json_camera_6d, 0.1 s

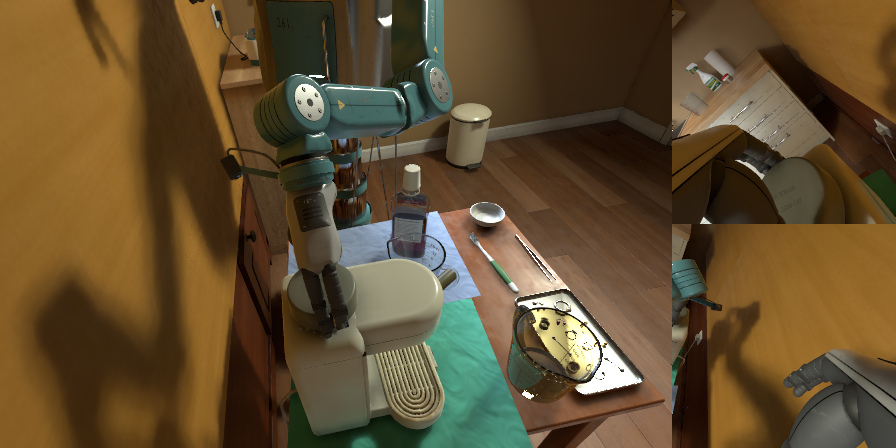R -180 -388 570, 10 75 65, -58 57 -58, 96, tips 15 -12 123, 21 106 124, 4 106 125. L -19 87 447, 10 76 65, -26 -61 75, 87, tips 16 6 125, 21 -99 126, 4 -93 126. Camera 632, -9 -75 -65
{"right": {"position": [-0.180, -0.388, 0.570], "rotation": [0.809, 0.323, -0.491, -0.580, 0.574, -0.578], "gripper": 0.096, "thumb": [0.015, -0.012, 0.123], "index": [0.021, 0.106, 0.124], "middle": [0.004, 0.106, 0.125]}, "left": {"position": [-0.019, 0.087, 0.447], "rotation": [-0.960, 0.244, -0.135, -0.260, -0.609, 0.750], "gripper": 0.087, "thumb": [0.016, 0.006, 0.125], "index": [0.021, -0.099, 0.126], "middle": [0.004, -0.093, 0.126]}}

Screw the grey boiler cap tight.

{"right": {"position": [-0.180, -0.388, 0.570], "rotation": [0.809, 0.323, -0.491, -0.580, 0.574, -0.578], "gripper": 0.096, "thumb": [0.015, -0.012, 0.123], "index": [0.021, 0.106, 0.124], "middle": [0.004, 0.106, 0.125]}, "left": {"position": [-0.018, 0.088, 0.450], "rotation": [-0.970, -0.073, 0.230, 0.220, -0.659, 0.719], "gripper": 0.072, "thumb": [0.017, -0.037, 0.124], "index": [0.020, -0.069, 0.128], "middle": [0.005, -0.085, 0.126]}}
